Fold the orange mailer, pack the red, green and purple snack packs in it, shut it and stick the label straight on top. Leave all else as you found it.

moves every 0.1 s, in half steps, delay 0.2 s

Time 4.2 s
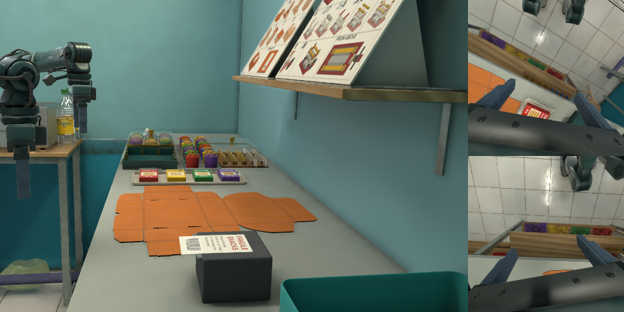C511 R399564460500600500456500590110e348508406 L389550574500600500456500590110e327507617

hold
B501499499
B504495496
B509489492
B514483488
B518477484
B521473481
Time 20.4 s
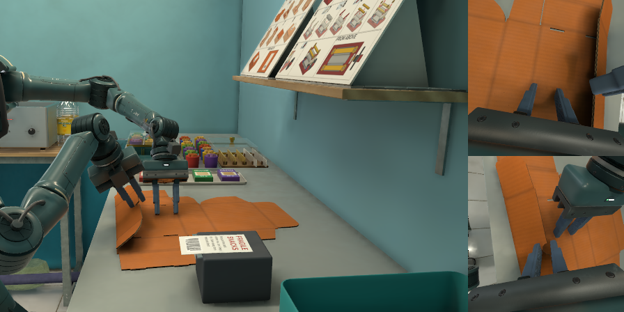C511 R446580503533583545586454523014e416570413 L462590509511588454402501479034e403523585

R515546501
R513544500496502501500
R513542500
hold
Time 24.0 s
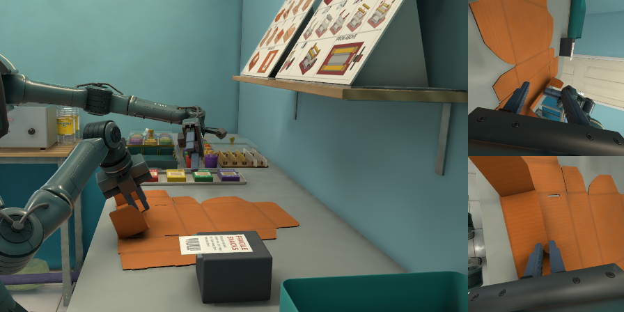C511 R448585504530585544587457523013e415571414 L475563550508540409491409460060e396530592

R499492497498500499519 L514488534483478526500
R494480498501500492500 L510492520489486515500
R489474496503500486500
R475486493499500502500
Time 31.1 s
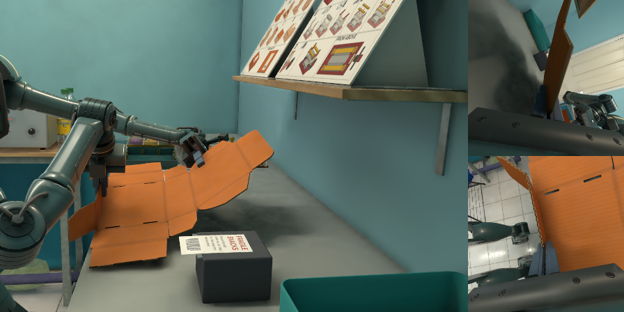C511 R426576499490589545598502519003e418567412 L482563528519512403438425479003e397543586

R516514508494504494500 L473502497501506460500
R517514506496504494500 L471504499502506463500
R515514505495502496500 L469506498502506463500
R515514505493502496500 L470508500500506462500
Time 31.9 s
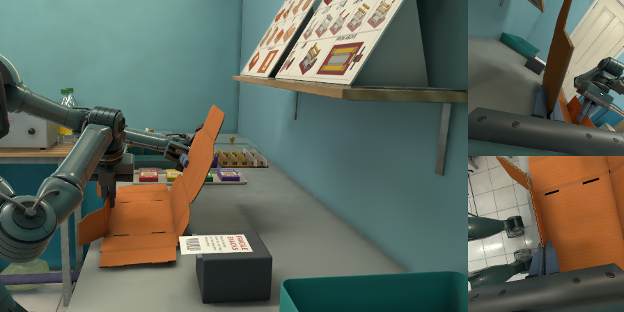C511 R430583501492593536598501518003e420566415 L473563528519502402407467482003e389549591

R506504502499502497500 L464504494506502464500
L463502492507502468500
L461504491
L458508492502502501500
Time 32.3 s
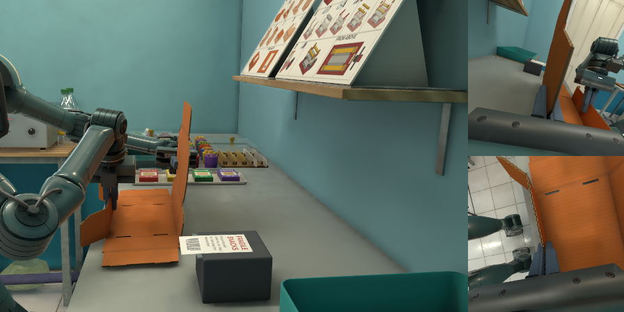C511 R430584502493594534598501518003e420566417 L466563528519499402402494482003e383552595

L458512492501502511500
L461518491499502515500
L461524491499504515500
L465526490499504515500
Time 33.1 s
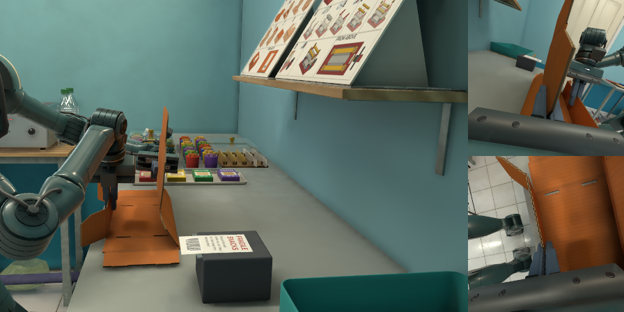C511 R430584502493594534598501519003e420566417 L457566527518499402403483482003e375554600

L547504505498500535500
R504502499 L542514506500500532500
L527518503503500522500
L510518501
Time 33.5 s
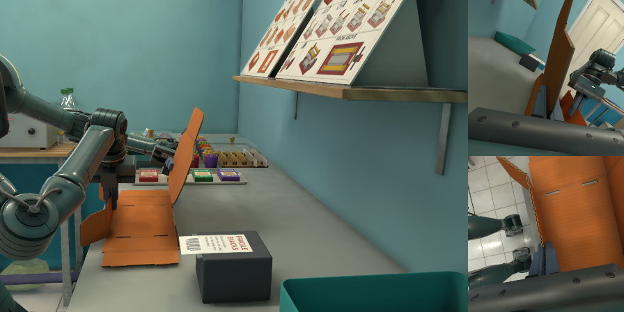C511 R430584502493594534598500518003e420566417 L466565528518499402409462484003e383552595

hold
hold
R504502499498502499522 L501518498
R504494495498502499540 L504518499505502504500
R504464476503502499540e519468470 L504518499
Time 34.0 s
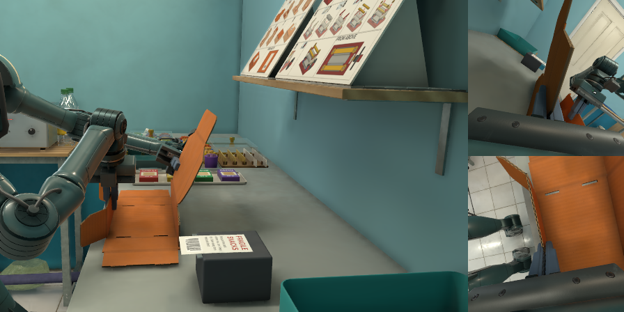C511 R431584502493594534598500518003e420566417 L468565528518500402410459483003e385551594

R505430453504500499540e531436441 L503518499
R513422437506500500540e521436431
R526436431506498502540
R546468427504498501536
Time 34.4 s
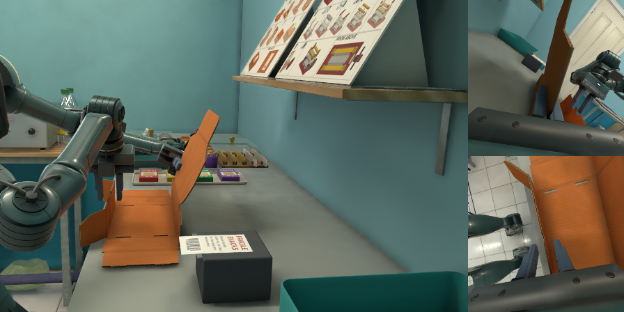C511 R431574495494593535598499518035e424560411 L469565529518500402410459484003e386551594

R566494425504500501500
R574508426
R575510424504500501500
R574508426504500501500
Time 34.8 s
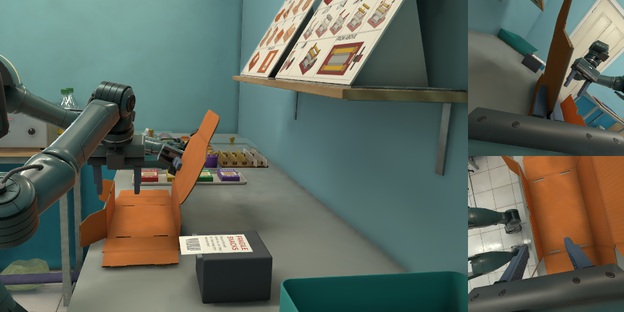C511 R442569480493592538598500518071e422553397 L469565529518500402410459484003e386551594

R575508424
R576508427502500501500
R573514428503500499500
R564540444503500499500
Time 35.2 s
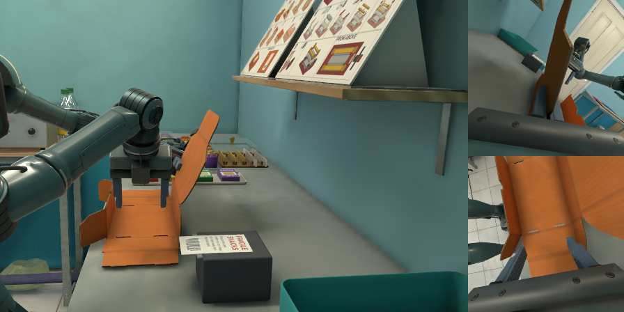C511 R460571462492591541598500518075e418549387 L469565529518500402410459484003e386551594

R551568467
R525570515
R495554553
R462532555
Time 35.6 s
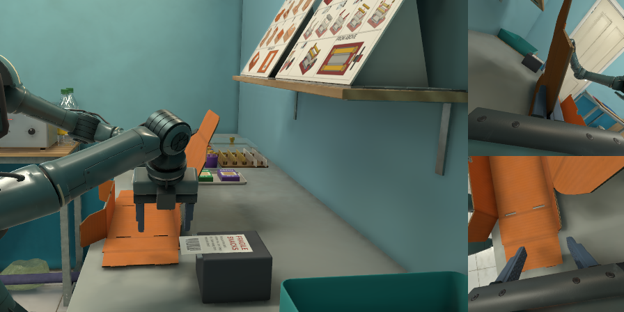C511 R470580454492591542598500518075e417550386 L469565529518500402410459484003e386551594

R442516533
R433506522
R433502528e482518492
R443500544499500502500
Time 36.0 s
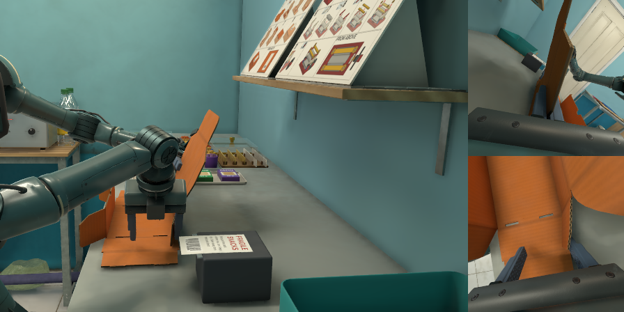C511 R460586464493591542598499518075e415555387 L469565528517500402410459484003e386551593

R457502557
R479502567
R501502572
R522500565
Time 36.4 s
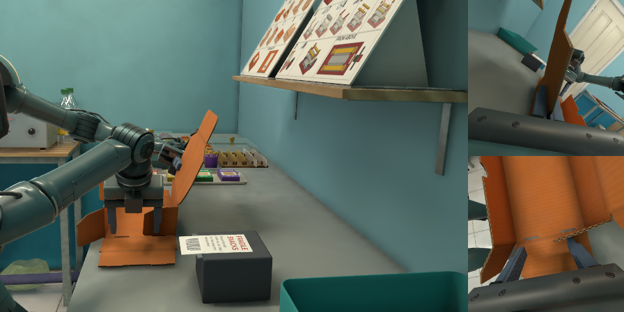C511 R451586473493591542598500518075e414558389 L469565528517500402410459484003e386551593

R531500544
R522500486 L498516499
R504500427500500500460
R499498392500500500460
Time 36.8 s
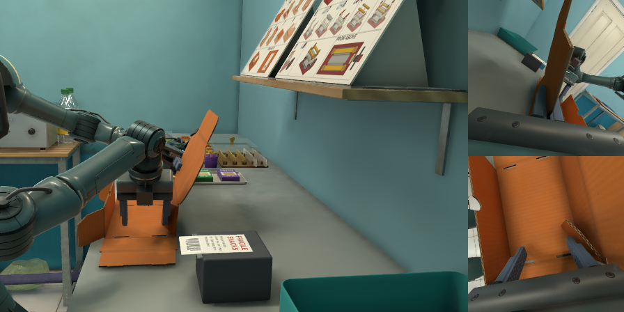C511 R455586484492591541598500518075e420559400 L469565528518500402410459484003e386551593

R500496390500500500460
R494494394499500502460
R478492404501500504463
R445496431499500508500
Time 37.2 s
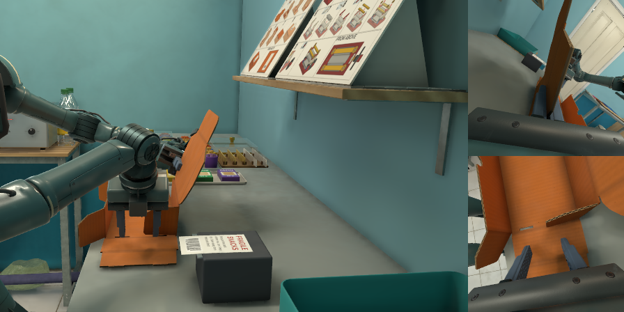C511 R454585460492591541598500518046e411554382 L469565528518500402410459484003e386551594

R412502460498500512500
R393504478497500514500
R389504483499500516500
R391504486499500516500
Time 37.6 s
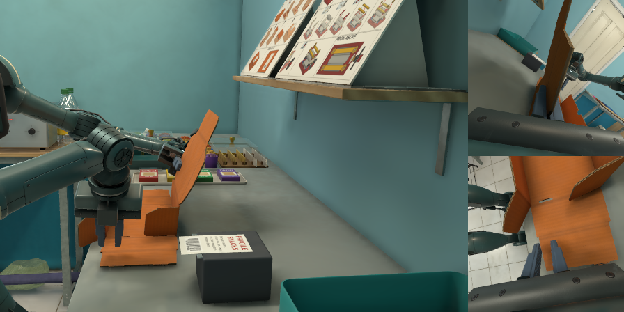C511 R438585449486590541598507518018e399549369 L469565528518500402410459484003e386551594

R399504487499500515500
R436502491499500510500
R476500496
hold
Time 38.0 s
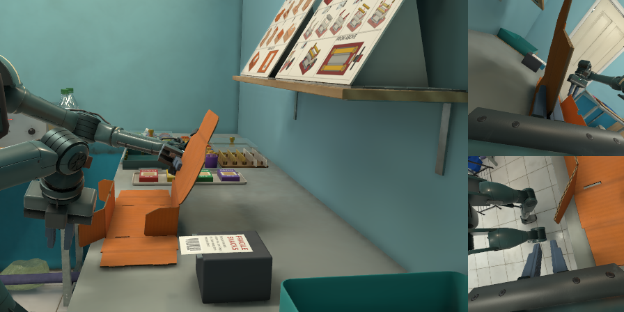C511 R418586447478589540597516518018e390541361 L469565528518500402410459484003e386551594

hold
R502502501
R499502508
R493504544
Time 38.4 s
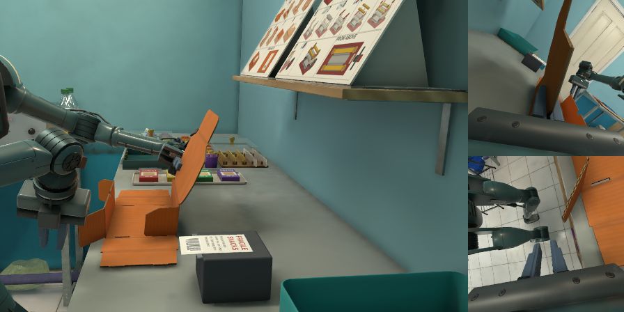C511 R418585447477589540597517518018e390541361 L469565528518500402410459484003e386551594

R494504578
R522504565500502500500
R554502529
R570500505
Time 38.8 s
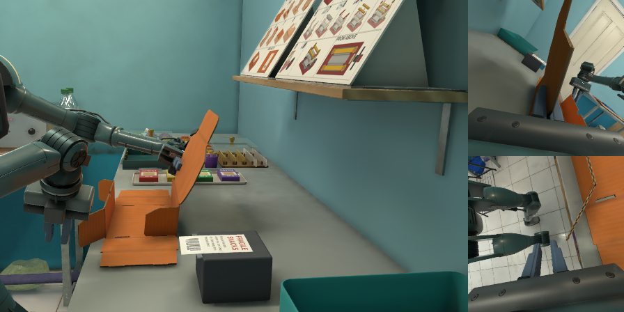C511 R419586458477589540597517517018e398551370 L469565528518500402410459484003e386551594

R572500499499500497522
R563502502488498492500
R549504510476496483537
R538504526469496479500
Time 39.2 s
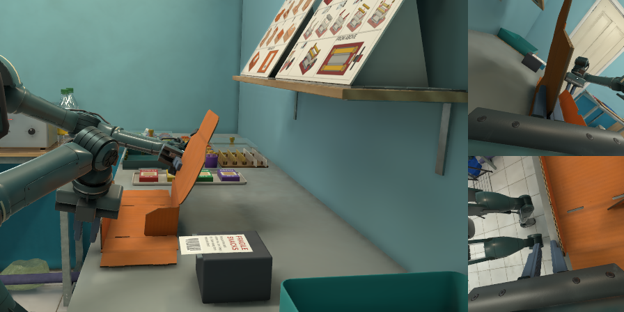C511 R433586459479590537597516517026e405554376 L469565528518500402410459484003e386551594

R531504540469496479500
R521502556479498487500
R509502566490500492500e548496565
R489502568495500496500e536496555 Le501494503
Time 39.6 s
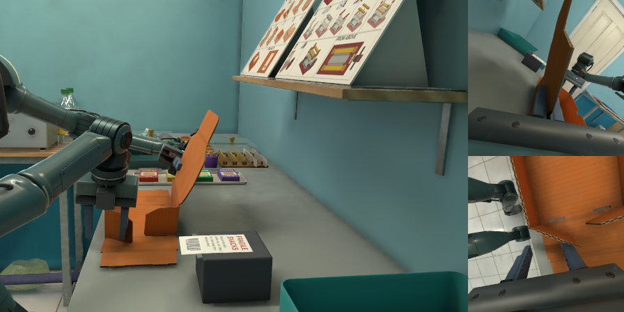C511 R439587467491598518598506517055e416555390 L469565528518500402410459484003e386551594

R472500562e526502549
R458500549e519496532
R461500535e513490517
R506500513
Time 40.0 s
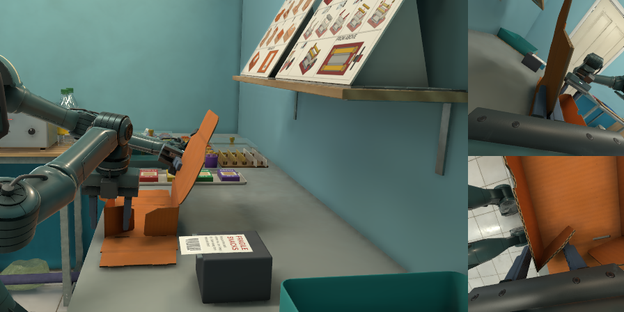C511 R434587479493599516598505517055e423554400 L469565528518500402410459484003e386550594

R556500490
R560500447
R534496412502498501460
R519494407501486498460
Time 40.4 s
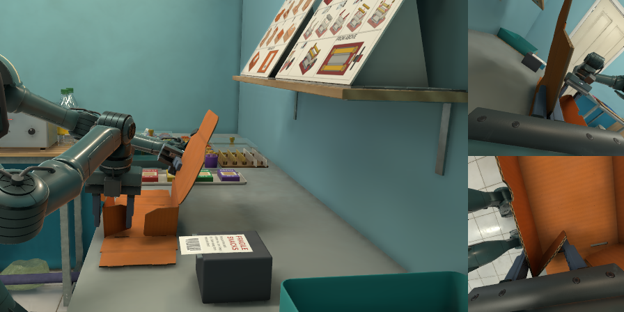C511 R439587479493598516598505517055e424552400 L469565528518500402410459484003e386550594

R516494427501472498460
R517494451499464496460 L498516499
R515494467499462496465
R516496478499462496500
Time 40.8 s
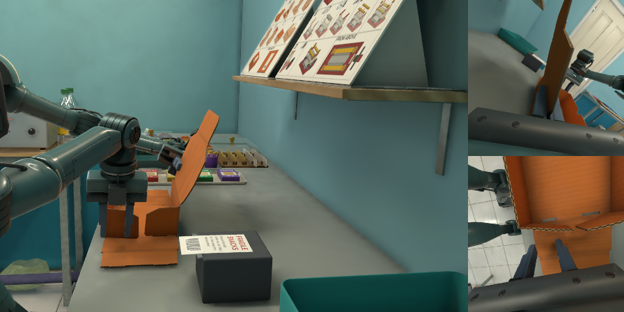C511 R444586462492598515595503530031e418548387 L469565528518500402410459484003e386550594

R515498480499460496500
R515496480500460494500
R515496482500460494500
R515498482500462494500
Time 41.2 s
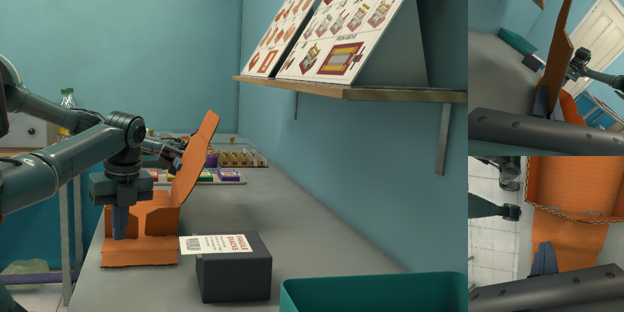C511 R447584456492599512581499559000e418545383 L469565528518500402410459484003e386550594

R517498482499462496500
R517496482499460496500
R515496482500460494500
R515496480500460494500
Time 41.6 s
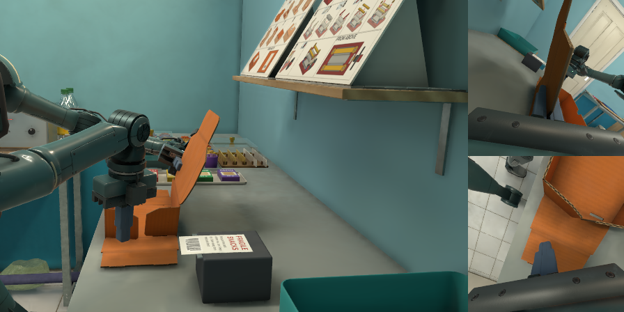C511 R450584453493599510561497579000e418543382 L469565528518500402410459484003e386550594

R515498482499460496500
R517498482498462495500
R517496482498462493500
R517496481500460494500
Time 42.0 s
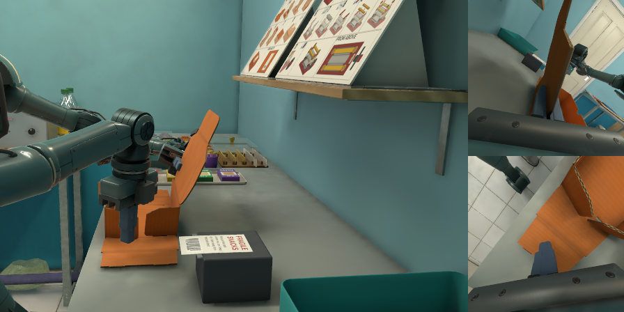C511 R453583449495600507536495593000e417541381 L469565528518500402410459484003e386550594

R515496480499460496500
R515498480499462496500
R516500478499462496500
R517504470498460495500
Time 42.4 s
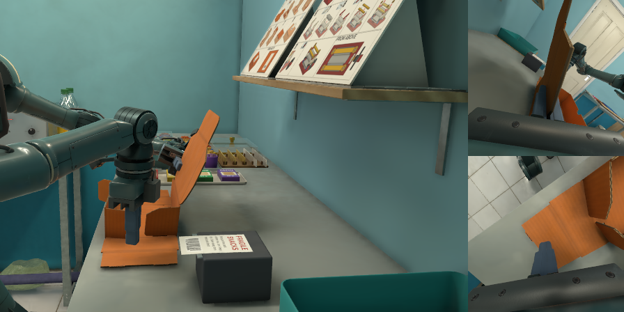C511 R457582445497600506508495600000e416539379 L469565528518500402410459484003e386550594

R517510462494464494500
R516526453489476494500
R513540449486490497500
R507544467490498499500
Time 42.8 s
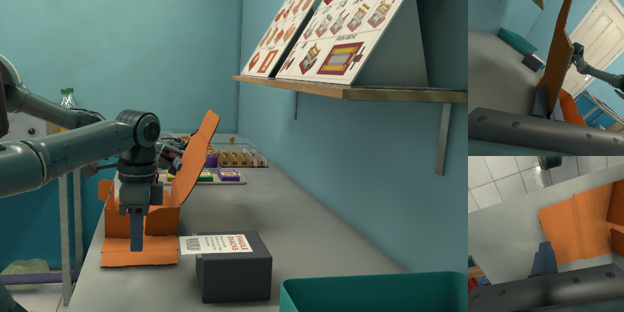C511 R460585437500600501484499599000e414538376 L469565528518500402410459484003e386550594

R502538488
R501522498
R500510500
hold
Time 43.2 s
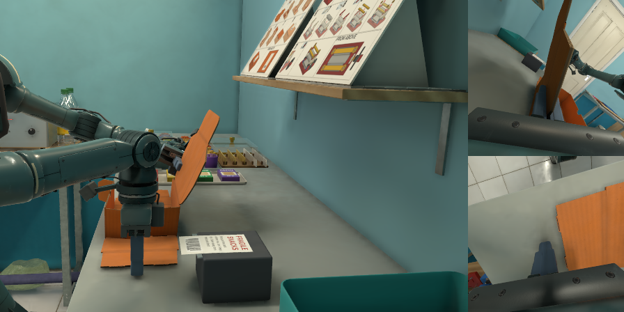C511 R461592432501600497483504598000e413540376 L469565528518500402410459484003e386550594

hold
R501502511
R502500520
R502500526
R502500526500498500500
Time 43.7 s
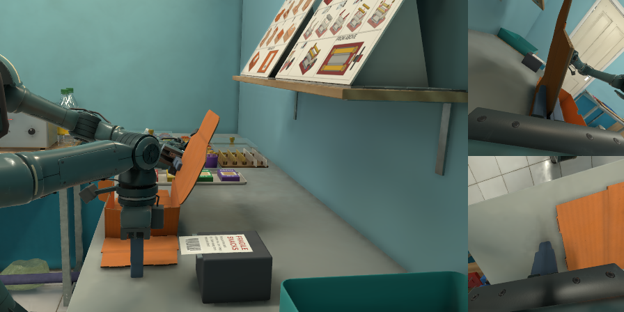C511 R461592433501600496483504599000e414540377 L469565528518500402410459484003e386550594

R500500523
R501498522500500500540
R502486513504500501540
R502470511512498502540
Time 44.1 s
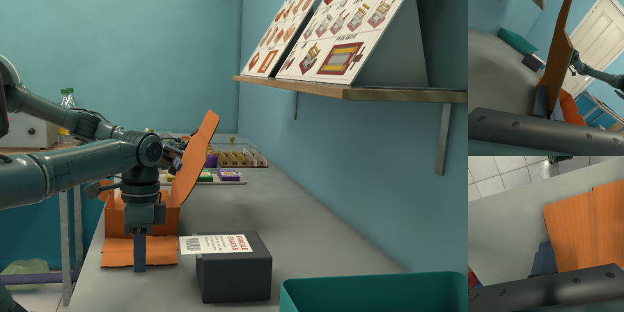C511 R461592438501600496483504598000e416541379 L469565528518500402410459484003e386550594

R503458497525498502540
R506458483534500505540
R506462487540500505540
R504466501542500506532
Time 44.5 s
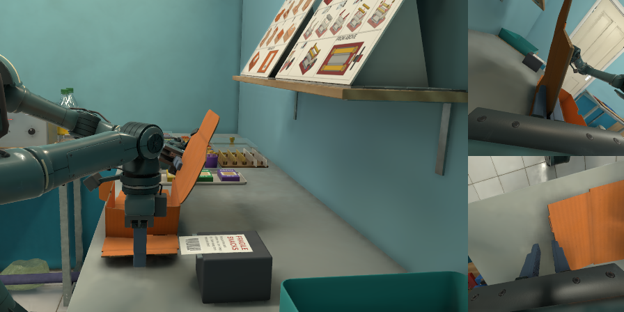C511 R461586437499600506482494598033e412538375 L469565530518501402410459483003e386550594

R500472519540500505500
R495478532540502507500
R495488540540502507500
R496494543540500507500
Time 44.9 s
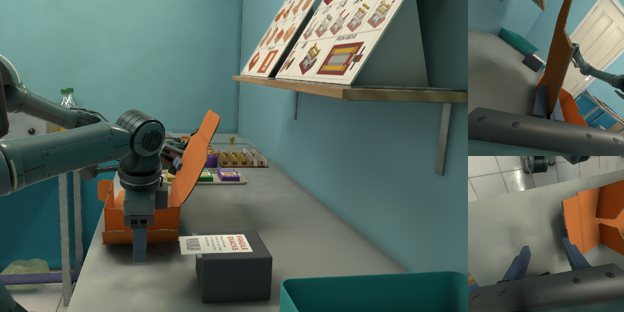C511 R461579438494594533483466593069e407537370 L469565529518500402410459483003e386550594

R496500543540500505500
R493504544540500505500
R493508546538502507500
R493512551538500507500
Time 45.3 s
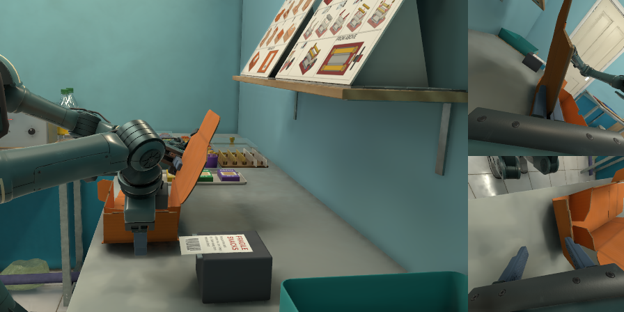C511 R460578446490580559485440579069e404541369 L469565529518500402410459483003e386550594

R493514557533500507500
R492512561526500505500
R489504562516502503500
R491492558506502500495
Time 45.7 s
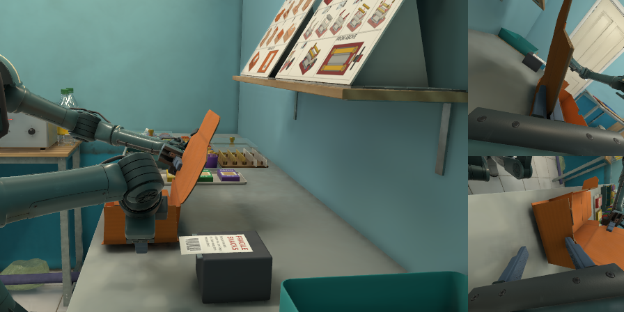C511 R458580455486564576488423563069e404546371 L469565529518501402410459483003e386550594

R491480550498500499500
R493472544492500499500
R493470544490500499500
R493474544488500498500
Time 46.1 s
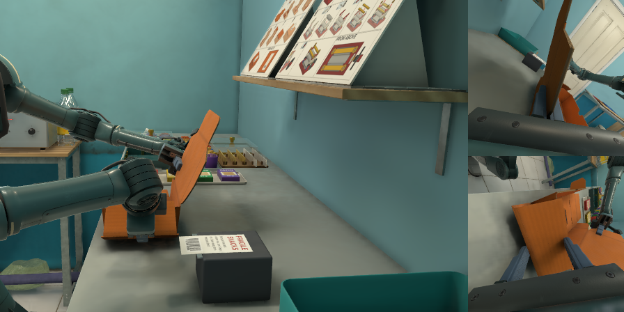C511 R456577468486559579489419558065e407549375 L469565529518501402410459484003e386550594

R497486528
hold
hold
hold
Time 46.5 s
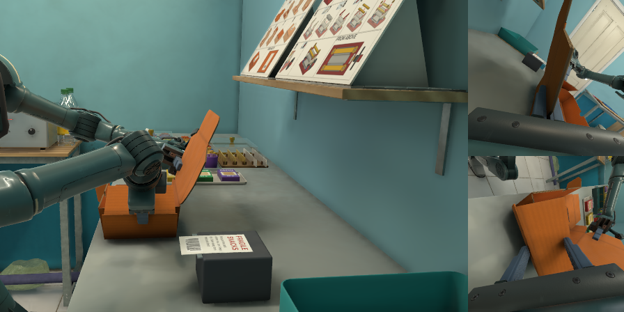C511 R455573475487564575488424563065e411548378 L469565529518501402410459484003e386550594

hold
hold
R502504501
hold
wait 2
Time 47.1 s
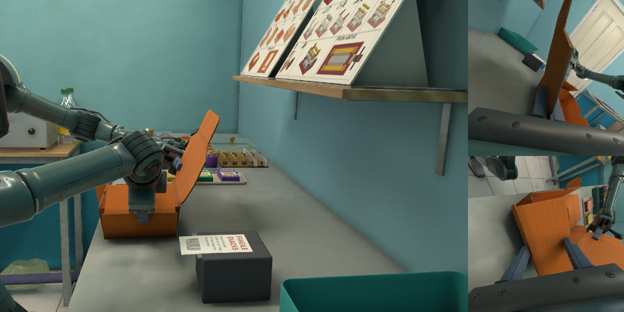C511 R455573475487564576488423563064e411548378 L469565529518501402410459484003e386550594

R498498518494500500500 L494516494
R495496532486500497505 L491516495
R495500534476500496500 L489516494
R497508520468500495496 L489516494
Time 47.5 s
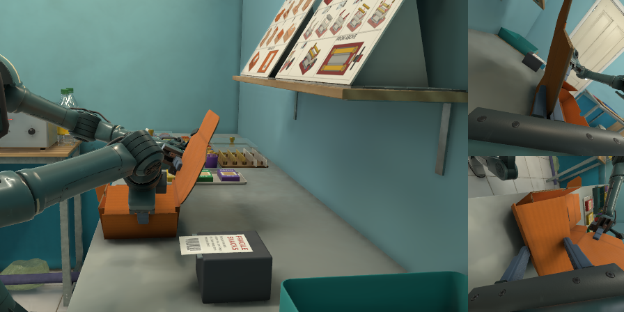C511 R454573477487566574488425565065e414548381 L469565529518501402410459483003e386550594

R498512512464500494500 L489516494
R500514506462500493494 L489516494
R499516502462500493500 L491516495
R502516501462500493494
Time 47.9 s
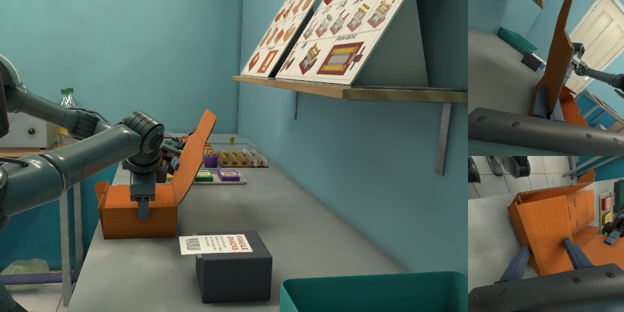C511 R454574481490582556485443581062e421544388 L467565528518501402410459483003e384550595

R501520498461500495500
R501522496461500495492
R502526494464500494500
R502526494466500495490
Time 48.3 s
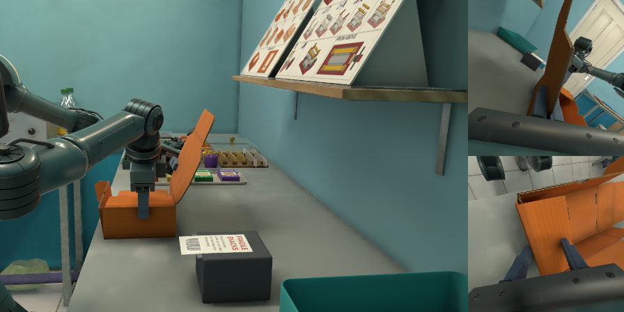C511 R454577481495595532483468593053e428540397 L467565528518501402410459483003e384550596

R503526492468500495500
R503526492472500497494
R501534492480500497500
R500542494487500500500
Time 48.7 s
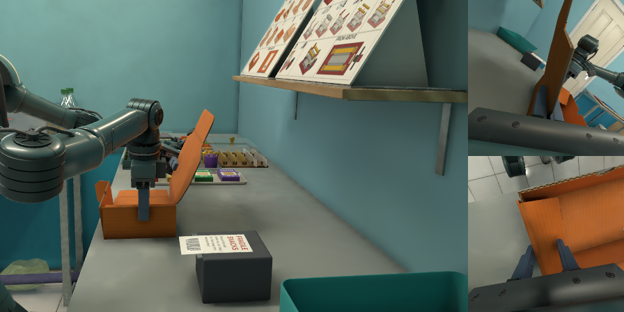C511 R454581480499600508482492598037e432538405 L467565528518501402410459483003e384550596

R500544494494500500500
R501536496
R500522494
R502510488499500502486
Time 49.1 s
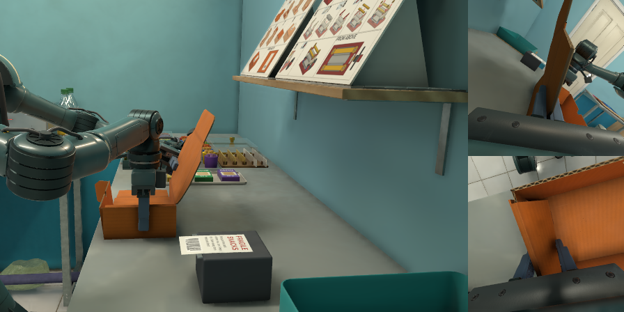C511 R454587479501600500482500598036e432539407 L467565528518501402410459484003e384550596

R503502486
R505500487
R503498491
hold
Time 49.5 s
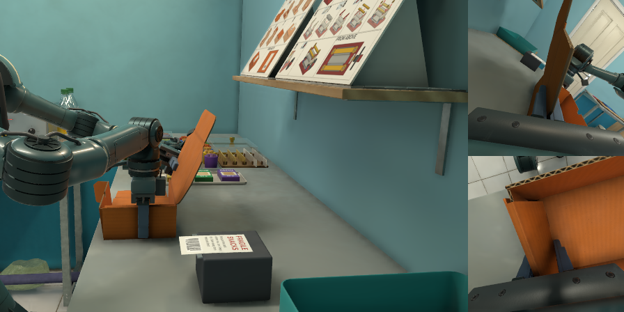C511 R454590477500600500482500598025e431540405 L467565528518500402410459483003e384550595

hold
R501498498500500500478
hold
R503498499
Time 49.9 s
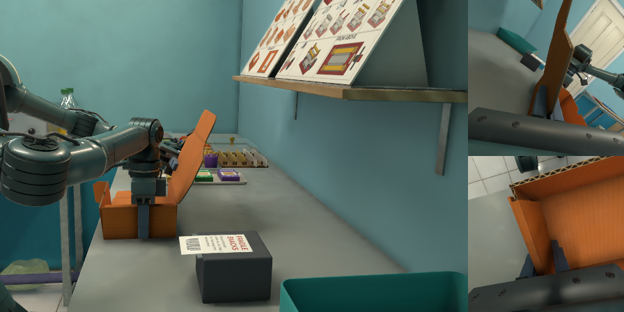C511 R455590476500600500482500598022e431540404 L467565528518500402410459484003e384551595

hold
R503502503
R503516503
R503532503
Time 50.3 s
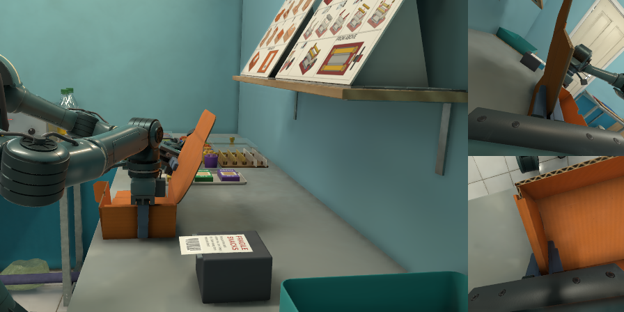C511 R454590476500600500482500598009e431540404 L467565528518500402410459484003e384551595

R501532503
hold
hold
hold
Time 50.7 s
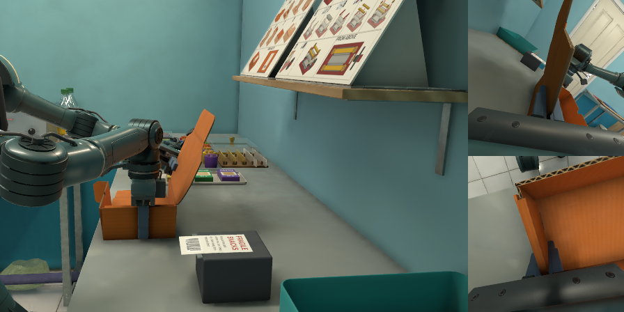C511 R455591476500600500481500598009e431540404 L466565528518501402410460483003e384550595

hold
R501516503
R501504503500504500514
R501500503
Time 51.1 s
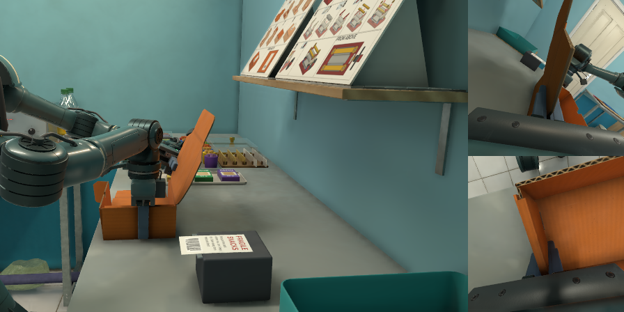C511 R455591476500600500481500598009e431540404 L466565528518501402410459483003e384550595

R501498504500502500500
hold
R501492503
R502460501
